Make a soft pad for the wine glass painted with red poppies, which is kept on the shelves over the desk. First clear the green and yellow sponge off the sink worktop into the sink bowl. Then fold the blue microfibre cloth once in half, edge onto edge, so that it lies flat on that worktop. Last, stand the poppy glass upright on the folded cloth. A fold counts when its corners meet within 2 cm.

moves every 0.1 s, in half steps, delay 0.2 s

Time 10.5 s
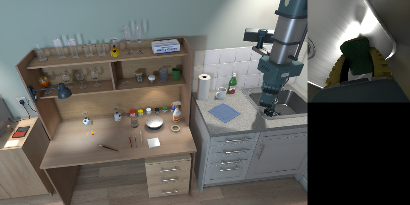C536 R749840626501600500459500409051e704743580

R500510500
R500512500
R502508501
hold
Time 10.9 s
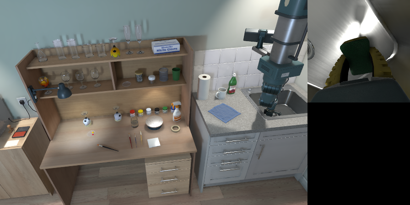C536 R749841626501600499459500409051e705743581

hold
R500500500
hold
hold
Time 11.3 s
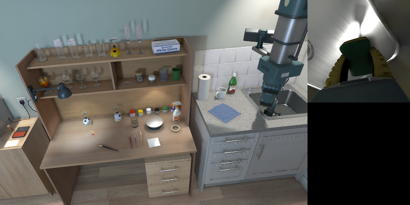C536 R749842626501600500459500409050e705742582

hold
R500500500
hold
hold
hold
